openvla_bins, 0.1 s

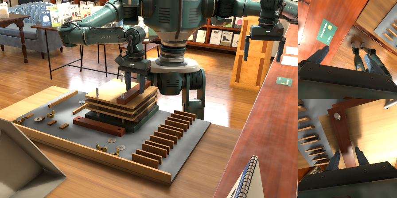R -54 -40 1192, -2 91 41, -90 -20 39, 47. L 434 -158 1179, -1 91 42, -99 -7 11, 110. Base. Camera 603, 2 -91 -42

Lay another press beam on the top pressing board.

127 123 126 129 129 128 109 128 128 128 128 128 128 255 128 128 128
